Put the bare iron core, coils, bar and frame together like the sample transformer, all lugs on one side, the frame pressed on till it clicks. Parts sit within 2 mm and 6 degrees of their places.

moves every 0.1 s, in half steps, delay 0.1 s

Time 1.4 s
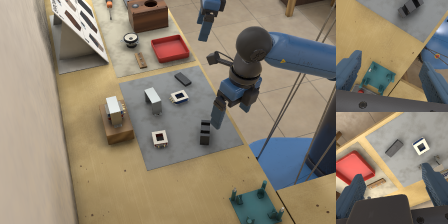C547 R523678502480598494498494400094e610646517 L535678407489599502579508560094e619639416

hold
R500506500 L500506500
R500520500e500518500 L500520500e500518500
R502534501e500536500 L502534501e500536500
R500540500e500544500 L502540501e500544500
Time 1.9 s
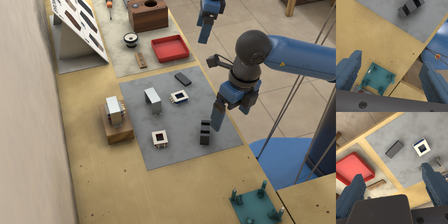C547 R523682502480598494498494400094e610647517 L535682407489599502579508560094e619640416

R500536500e498542499 L500536500e498542499
R500524500e498530499 L500524500e498530499
L500508500
hold
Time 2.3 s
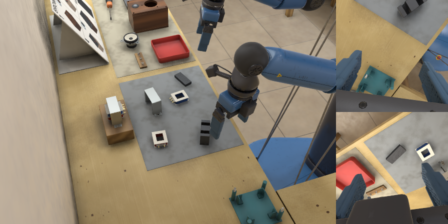C547 R523688502480598494498494400094e610656517 L535688407489599502579508560094e619649416

L500500500
hold
hold
R498504493498508499500 L500500492499498502500
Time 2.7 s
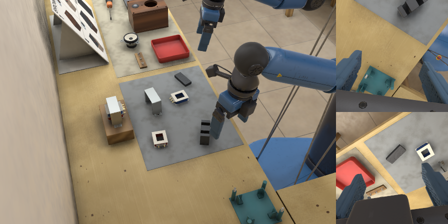C547 R523688502480598494498494400094e610656516 L535688407489599502579508560094e618649416

R492506483496518501500 L502498480498496506500
R486508469493534502500 L504496457494490513500
R480512455489550501500 L506494437492484519500
R475514443485560502500 L507492421491480522500
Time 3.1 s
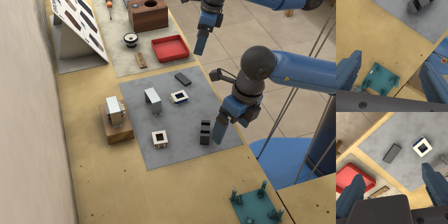C547 R521690497478597494478490403094e609656517 L535687401482598498575515564094e621650415

R474516438482566503500 L508492410490478526500
R473518436480570503500 L506494416493480525500
R472518438479570502500 L506494431494484521500
R472518438479568502500 L503496453495490515500
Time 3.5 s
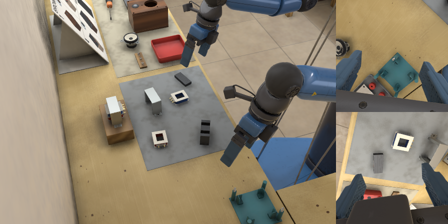C547 R515694483474596494434477428094e603656516 L537686382465593489560531574094e630653413

R472518438479568502483 L501498475497494510500
R472518438477568501500 L500498492
R472518438477568501500
R472516438477568501500 L500500500
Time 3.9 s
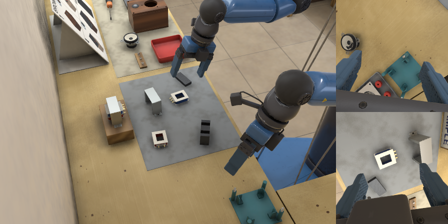C547 R509698469469595493408468475080e597656512 L537685377460591486555536575094e633653413

R473516436475568501500
R472518438475566501500
R474518438473566500500
R474516438472566502500
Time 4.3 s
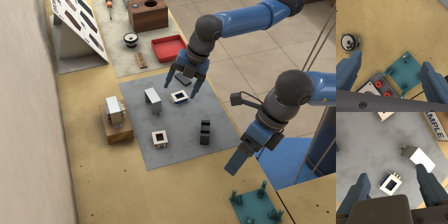C547 R503702455465593493410468529077e589654506 L537686377460591485555536575094e633653413

R472516438472566502500
R472518438471566500500
R472518438471566500500
R474516438470564502500
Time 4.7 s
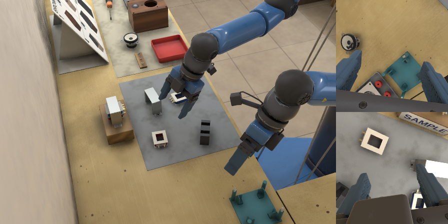C547 R497707442461592492437479575077e582652498 L537686377460591485555536575094e633653413

R476516441470562502500
R477520450475552501500
R480524461479538500500
R487526480487522500500
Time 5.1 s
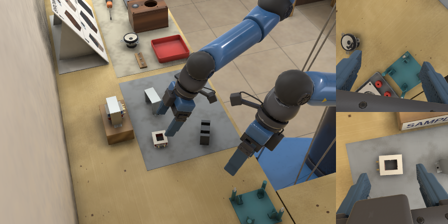C547 R491711429457590492475496597077e575647489 L537686377460591485555536575094e633653413

R492524491
R497514497498502499500
hold
hold
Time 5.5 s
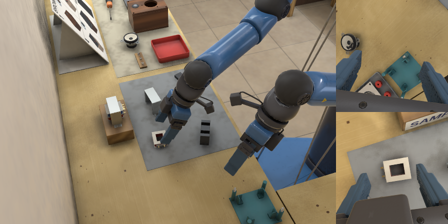C547 R489715427456590492482500598077e572645486 L537686377460591485555536575094e633653413

hold
R499510504
R496524505
R494530505
R493532502
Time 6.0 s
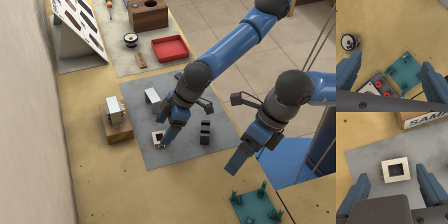C547 R489718428456590492481500598077e571645486 L537686377460591485555536575094e633653413

R494532500
R494528498
R496518499
R498510501500500500475
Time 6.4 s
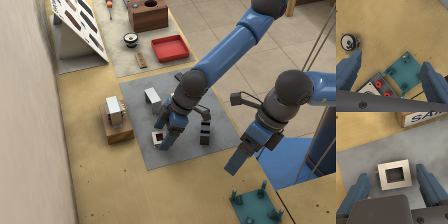C547 R488725428456590492481500598077e568642483 L537686377460591485555536575094e633653413

hold
hold
hold
hold
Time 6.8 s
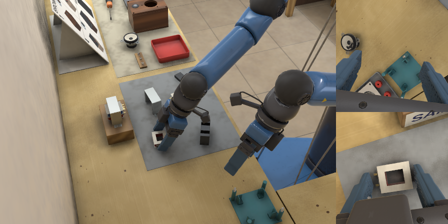C547 R487726428456590492481500598061e567642482 L537686377460591485555536575094e633653413

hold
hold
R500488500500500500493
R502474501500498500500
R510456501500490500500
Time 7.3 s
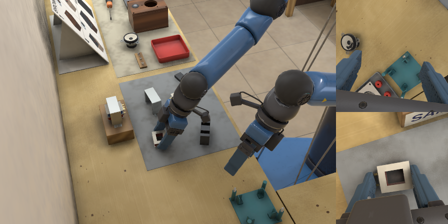C547 R487725428456590492482500598058e567642483 L537686377460591485555536575094e633653413

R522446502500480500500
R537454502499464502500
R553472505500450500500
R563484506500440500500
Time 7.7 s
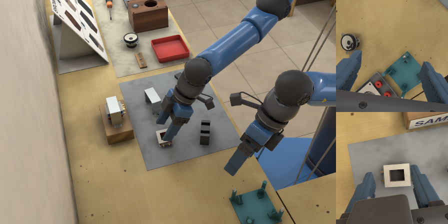C547 R492715428458589485466500594059e575648490 L537686377460591486555536575094e633653413

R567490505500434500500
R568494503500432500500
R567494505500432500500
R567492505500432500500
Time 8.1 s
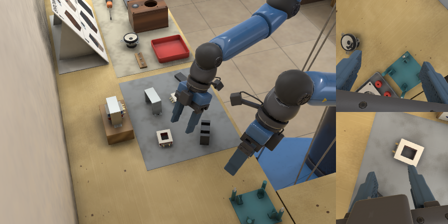C547 R506713429470589467426500567051e585653500 L537686378460591485555536575094e633653413

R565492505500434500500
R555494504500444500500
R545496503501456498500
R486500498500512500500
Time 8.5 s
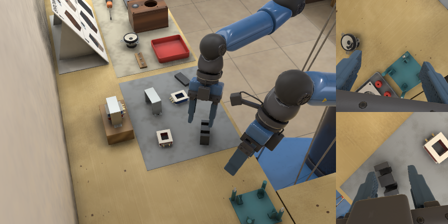C547 R520711431488589457403499525051e590654505 L537686377460591485555536575094e633653413

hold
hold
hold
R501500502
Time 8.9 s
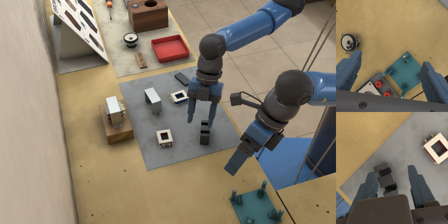C547 R518711430486589457405499530051e589654505 L537686377460591485555536575094e633653413

R499500502500502500500
R496500501500508500500
R488500499502516499525
R478502498503530497500
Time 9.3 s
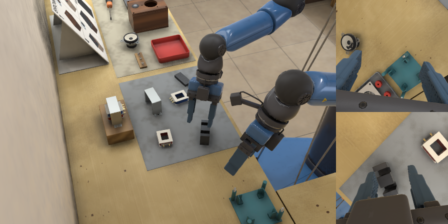C547 R518711431485589458406499533051e589654505 L537686378460591485555536575094e633653413

R465502498503544497500
R456502500505554497500
R452502499504560499500
R452502499502562501500
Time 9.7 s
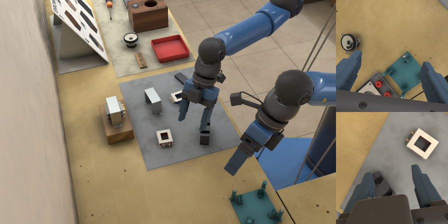C547 R511712430475591467420500560070e586653501 L537686377460591485555536575094e633653413

R452502499499562502500
R452502499499560502500
R456506500497554503500
R463512499496544505500
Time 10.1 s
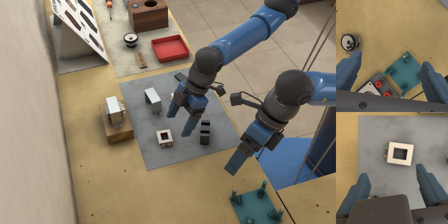C547 R500713430462591482456499590076e580651495 L537686377460591485555536575094e633653413

R473520498499532504500
R484520499499518502500
R492518500
hold
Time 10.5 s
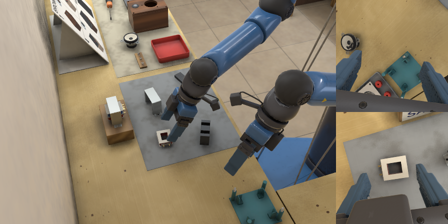C547 R494716429457590491480500598076e575648489 L537686377460591485555536575094e633653413

R500502500500500500500
hold
hold
R501502498
R499508498
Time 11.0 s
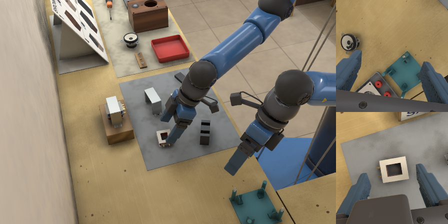C547 R493718429457590491480500598076e575647489 L537686377460591485555536575094e633653413

R494518498
R494526500
R494528500
R492526498
